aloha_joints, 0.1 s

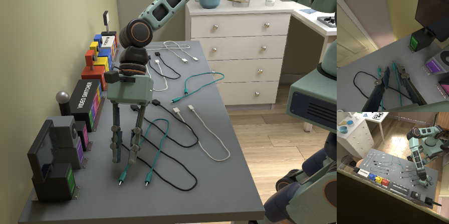R joints -1 72 65 97 -42 38 -55, 313 489 855, -33 47 -82, 82 58 0, 24. Torso joints 360. Base. Camera -175 813 1313, 62 -59 -51, -70 -71 -2
[-0.023, 1.261, 1.130, 1.695, -0.734, 0.669, -0.965, 0.17, 0.360, 0.000, 0.000, 0.000]

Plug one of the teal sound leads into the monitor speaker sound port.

[-0.035, 1.265, 1.118, 1.693, -0.738, 0.652, -0.954, 0.14, 0.360, 0.000, 0.000, 0.000]
